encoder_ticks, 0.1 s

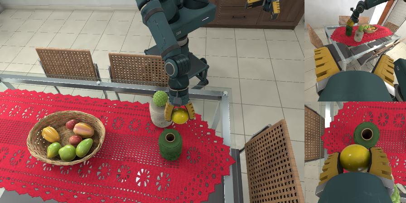R joints 33 42 12 76 128 -33 39, 666 -512 200, 41 -26 -88, -54 -84 0, 60. L joints 1 29 -4 114 73 62 43, 529 44 338, 14 -96 -24, -99 -16 4, 87. Torso joints 104. Camera 955 -771 844, -52 27 -81, 57 82 -9
2421,2526,2182,2912,3502,1673,2493,60,2060,2373,2002,3341,2876,2758,2532,87,104

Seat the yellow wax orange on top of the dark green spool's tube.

2456,2535,2209,2877,3521,1665,2437,50,2060,2373,2002,3342,2876,2759,2531,87,104
